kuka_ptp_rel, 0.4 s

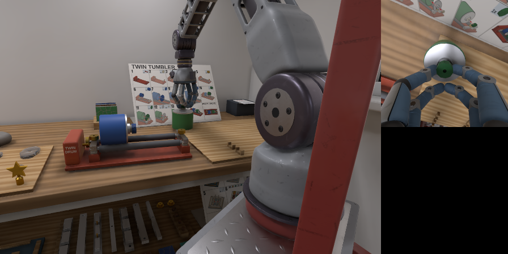R joints 29 34 91 -2 59 68, 799 -290 110, -7 1 -100, -10 -99 0, 22, tips 18 -18 146, 18 20 146, -18 6 142, -18 -7 142. Torso joints 382. Base. Camera 205 420 290, 60 -75 -28, -78 -63 3

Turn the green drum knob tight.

PTP_REL {A1 0.04, A2 -0.02, A3 0.07, A4 3.75, A5 -0.23, A6 46.10}
GRIP(8.0)
SET_thumb({thumb_x 0.3, thumb_y -7.8, thumb_z 3.0})
SET_index({index_x -1.0, index_y 9.6, index_z 4.0})
SET_middle({middle_x 0.0, middle_y 9.7, middle_z 3.2})
SET_ring({ring_x 0.0, ring_y -9.7, ring_z 3.2})
